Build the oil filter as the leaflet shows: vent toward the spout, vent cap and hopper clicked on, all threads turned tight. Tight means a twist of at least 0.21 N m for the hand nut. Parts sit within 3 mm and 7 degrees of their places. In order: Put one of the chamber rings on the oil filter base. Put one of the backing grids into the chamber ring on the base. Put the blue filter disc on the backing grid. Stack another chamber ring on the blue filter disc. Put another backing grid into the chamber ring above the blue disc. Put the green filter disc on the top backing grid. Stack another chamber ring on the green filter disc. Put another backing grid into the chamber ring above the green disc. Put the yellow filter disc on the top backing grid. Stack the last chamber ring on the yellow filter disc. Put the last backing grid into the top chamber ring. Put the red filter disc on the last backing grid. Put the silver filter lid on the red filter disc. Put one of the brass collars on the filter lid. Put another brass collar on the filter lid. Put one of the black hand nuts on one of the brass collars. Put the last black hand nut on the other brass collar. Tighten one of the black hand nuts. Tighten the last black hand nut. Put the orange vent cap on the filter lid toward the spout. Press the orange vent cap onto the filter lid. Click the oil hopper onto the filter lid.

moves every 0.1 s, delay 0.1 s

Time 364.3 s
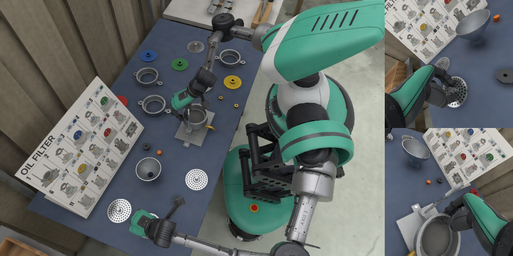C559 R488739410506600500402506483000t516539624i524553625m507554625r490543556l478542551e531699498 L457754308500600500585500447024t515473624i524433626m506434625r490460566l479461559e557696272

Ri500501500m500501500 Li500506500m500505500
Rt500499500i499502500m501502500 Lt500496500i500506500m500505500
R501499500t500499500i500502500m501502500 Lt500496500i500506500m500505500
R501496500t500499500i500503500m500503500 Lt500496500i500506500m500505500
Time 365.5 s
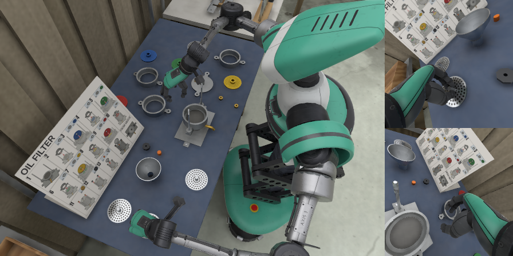C559 R480724428506600501403506477037t515521624i524573625m507573625r490541563l478540558e541692508 L457754308500600500585500447005t515464624i524444625m506443625r490460563l479461556e557697273

R475506560500495501500r500500502 L501487501r500500497l501499498
R475507560499495501500r500500501 L503475505r500500497l500500498
R475507560499495502500 L511468518
R475508560500495502500 L520468532r500499498l500500498e507486495
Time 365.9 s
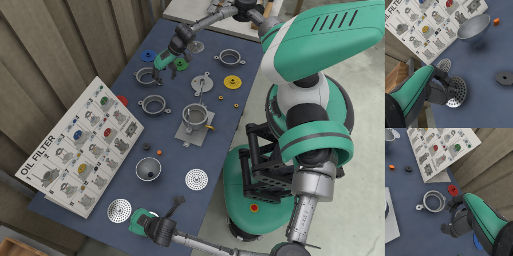C559 R469727453505600501405505470037t515521624i524573625m507573625r490541566l478539559e554688517 L457749309500600500585500447005t515464624i524444625m506444626r490460559l479460554e558695272

R475507560500495502500 L525470541500501500500
R475507560500495502500 L526471544
R475508560500495501500 L526471545500501499500r499499499l500499499
R475509559500495501500 L524470545
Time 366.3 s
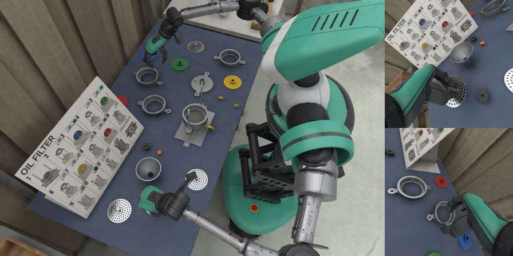C559 R457730479503600500407502463037t515521624i524573625m507573625r490541566l478539559e558688518 L467736325499600500585501447005t515464624i524445625m506444626r490459558l479460552e561691270

R475511559500495502500 L523469545
R477515557500495502500 L522467545r500499499l500499499
R479520550501496502500 L520466544
R483526541501497501500 L518465543e472496513
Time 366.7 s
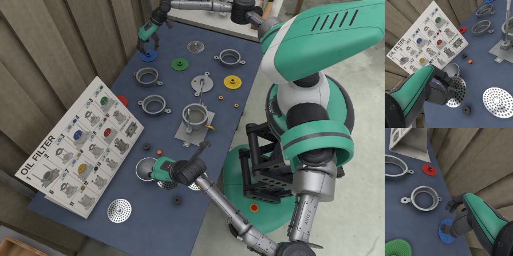C559 R446735504501600499410501456037t515521624i524573625m507573625r490541566l478539559e550691514 L477723345500600500584500446005t515464624i524445625m506444626r490458557l478459551e556690272

R490526525501498501500 L518465544
R496521510 L518466545500500500500
R499512503 L517467546
L516468547
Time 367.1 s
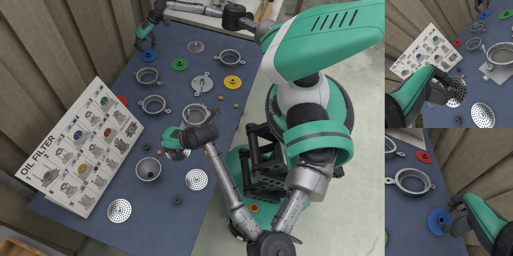C559 R441745516500600500412500453037t515521624i524573625m507573625r490541566l478539559e542695508 L485708364500600500584500446005t515464624i524445625m506444626r490458556l478458551e542688279

L516471549
L515474550e463482542
L515481552500500500500e467480544
Re499497501 L516490554500499500500
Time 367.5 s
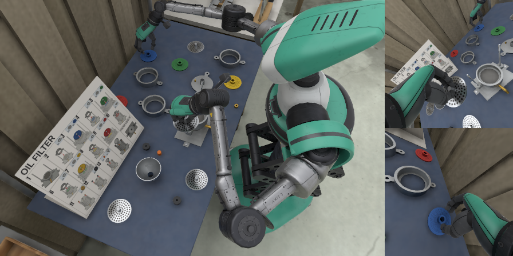C559 R441746516500600500412500453037t515521624i524573625m507573625r490541566l478539559e542696508 L491695385500600500584500446005t515464624i524445625m506444626r490458556l478458551e526683295

L515507551
L513524545
L509542534
L506551522
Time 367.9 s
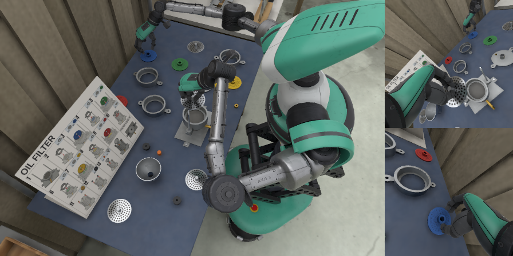C559 R441746517500600500412500453037t515521624i524573625m507573625r490541566l478539559e542695508 L498698407501600499585499447005t515464624i524445625m506444626r490458556l478458551e516679313

L504553512
L502549505
L502537502e503516496
L501525501m499507497r500499500
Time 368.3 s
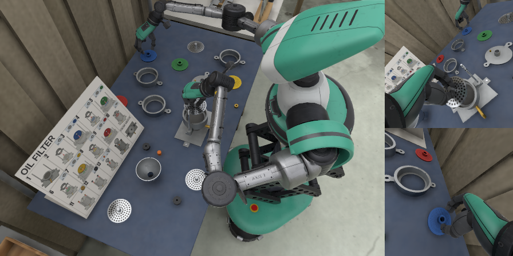C559 R441746516500600500412500453037t515521624i524573625m507573625r490541566l478539559e542695508 L499720414500600500585499447005t515464624i524445625m506444626r490458556l478458551e515690317

L500512500
hold
hold
hold
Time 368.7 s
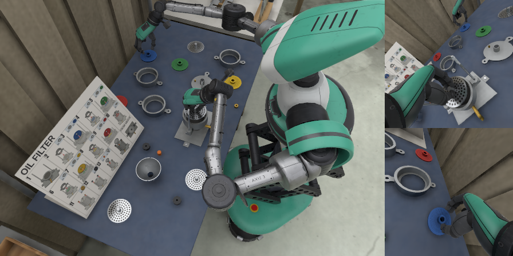C559 R441746516500600500412500453037t515521624i524573625m507573625r490541566l478539559e542695508 L499726414500600500585500447005t516464624i524445625m505444625r490457556l478458551e516692316

R501509499 L501506499501500502500
R501517499 L501511499502500504500
R500517499 L502513500502500504500
R500512500 L501513500
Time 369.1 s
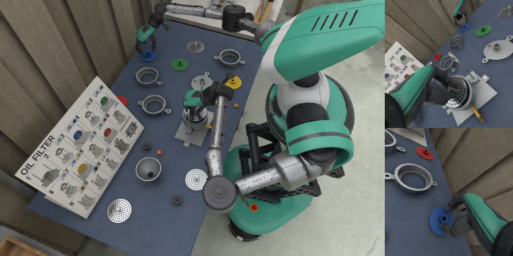C559 R441750516500600500412500453037t515521624i524573625m507573625r490541566l478539559e542696508 L500729414497600501585503447005t516464624i524445625m505444625r490457556l478458551e516694315

R501506500 L501514500
R501502500 L500513500
L500512499
L500510499
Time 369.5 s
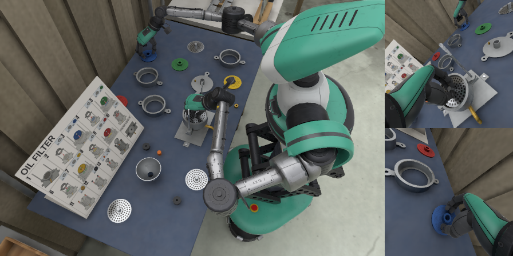C559 R441753516500600500412500453037t515521624i524573625m507573625r490541566l478539559e541698508 L500735414495600502585505447005t516464624i524445625m505444625r490457556l478458551e517697314

L501506500
hold
hold
hold
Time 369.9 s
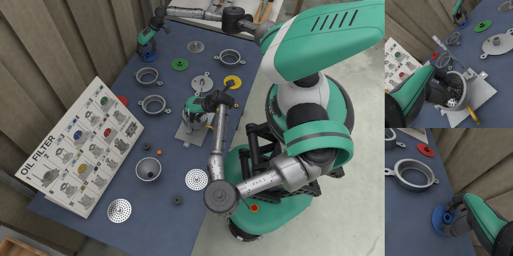C559 R441754516500600500412500453037t515521624i524573625m507573625r490541566l478539559e541698508 L500738414495600502585505447005t516464624i524445625m505444625r490457556l478458551e518699314

R500500500t500506500i500495500m499495500 Lt500495498i499502499m500503498
Rt500511500i500489500m499489500 L500499500t500499500i500501500m500501500
R500500500t500512500i500489500m500489500 Lt500501500i500499500m500499500
Rt500503499i499499500m500499500 Lt500502500i500498500m500498500
Rt500510497i499497499m500497498r500500498l501500499 L500499500t500502500i500497500m500497500
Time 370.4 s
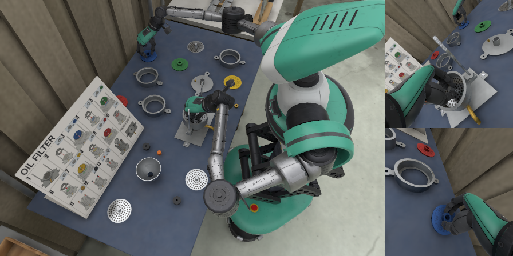C559 R441754516500600500412500453019t515529625i524563625m506564626r490541566l478539559e541698507 L500738414495600502585505447007t515466624i524444625m505443626r490457556l478458551e518699314

Rt501518494i499494498m499492496r500500497l501500497 L500496500t500503500i500497500m500497500
Rt502520493i499491497m499489496 L500487500t500507500i500492500m500492500r500502503l500501503e497491501
R500497500r500500497 L501476499t500505500r500503504e496486501
R500486500t500512496i499494498m500491497r500500497l501500498 L502462494500502500500i500494500m501495500r500502506l501502506e498481496
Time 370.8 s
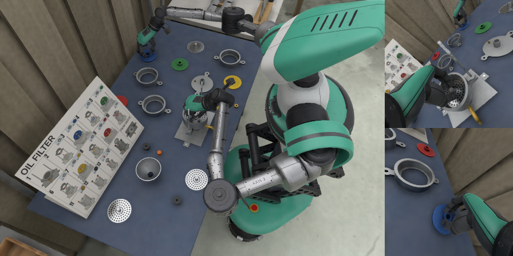C559 R441754516500600500412500453016t516533623i524563625m505565625r490540563l479540557e541698507 L500734414495600502585505447018t515471624i524438625m505437626r490458558l478459552e517697314

R501472498500499500500l501500498 L503451489499505500500m501498500r500500504l500501504e500477490
R505458489500497500500r500500497l500500498 L504445481499508500500r500500503l500500503e504475483
R508453478500495500500l500500498 L504445474499511499500r500500502l500500502e509477475
R513458465500491500500 L504450465499514499500r500500502
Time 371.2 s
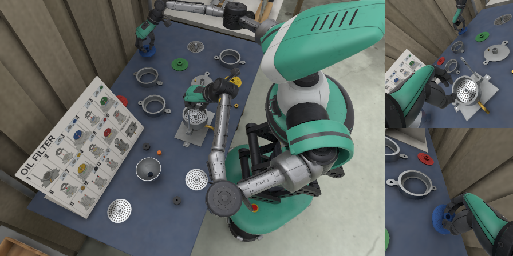C559 R442741513500600500413500450017t516532623i524563625m506565625r490540560l479540554e543694510 L501713408495600502580505440024t515473624i524434625m506434626r490459563l478460557e517688310

R518467454500488499500t500515495m500490496r500501497l500501498 L503459456499516499500r500500502
R521476448500487499500t500517495i499492498m500489496 L501482448500518498500r500500502l501500501
R522481445499486500500t500519494 L498506443500518498500
R522484444499485499500m500488496r500501499l500501499e509494505 L496526445499516498500
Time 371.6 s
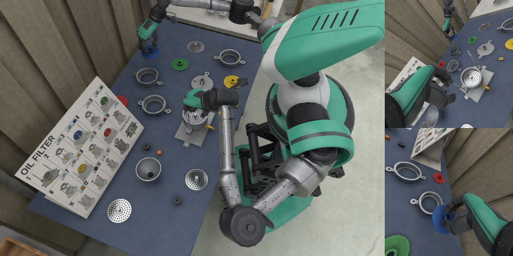C559 R450728494500600501423500436016t516532624i524562625m506564625r490541557l478541552e550690514 L502700388497600502563504422024t515473624i524434625m506434626r490460565l479460558e527684293

R523483445499485499500 L496537450499514499500l500501501
R523480446499486499500i498492497m500488495r500501499l500501499 L496544456499513499500
R524477447499486500500 L496547459499512499500
R525476448499485500500 L497549461499511499500
